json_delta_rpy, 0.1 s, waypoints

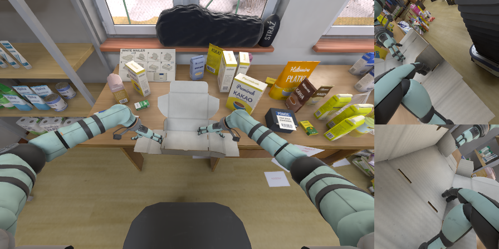R 515 -126 761, 14 -1 -99, 13 99 1, 81, tips 15 -26 94, 18 105 93, 2 104 93. L 457 199 793, 1 17 -99, 5 98 17, 81, tips 13 31 89, 18 -110 90, 3 -110 91. Base. Head 0 48. Camera 111 1 1397, 60 0 -80, 0 -100 0

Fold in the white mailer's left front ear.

{"right": {"position": {"x": 0.3, "y": -2.1, "z": -14.0}, "rotation": {"roll": -1.2, "pitch": 0.2, "yaw": -0.4}, "thumb": {"thumb_x": -1.5, "thumb_y": 13.1, "thumb_z": 6.9}, "index": {"index_x": -0.7, "index_y": -9.8, "index_z": 5.2}, "middle": {"middle_x": 1.4, "middle_y": -2.8, "middle_z": 2.1}}, "left": {"position": {"x": -11.5, "y": -34.9, "z": 0.1}, "rotation": {"roll": 0.0, "pitch": -0.1, "yaw": 0.1}, "thumb": {"thumb_x": 0.0, "thumb_y": -0.3, "thumb_z": -0.2}, "index": {"index_x": -0.2, "index_y": -0.2, "index_z": -0.1}, "middle": {"middle_x": -0.8, "middle_y": -0.4, "middle_z": -0.3}}, "base": {"forward": 0.1, "left": 0.0, "turn_left": 0.0}, "head": {"pan": 0.7, "tilt": -0.1}}
